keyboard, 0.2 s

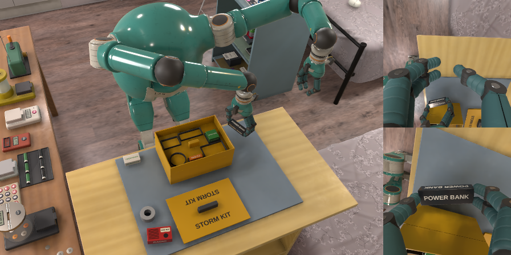R 220 1104 947, 1 100 0, 69 -1 -72, 80, tips 0 -50 145, 12 47 147, -12 47 147. L 469 966 1018, 1 100 0, 37 0 -93, 19, tips 0 19 145, 12 -18 146, -12 -17 147. Base. Camera 1893, 2 76 64, 100 -3 0

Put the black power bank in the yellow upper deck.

R> a12 r30 s3 q8 x14
